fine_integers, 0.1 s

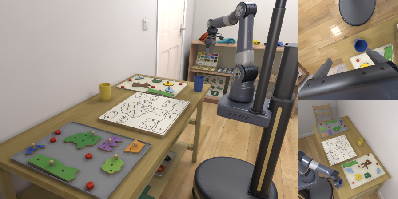R 372 -260 1104, 0 0 -100, 0 100 0, 110. Base. Camera -141 1443 1449, 49 -78 -39, -85 -53 1
37240,-26036,110355,1,31416,1,11000,0,0,0

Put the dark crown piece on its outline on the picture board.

37388,-26107,110263,1,31421,1,11000,3831,-3990,351
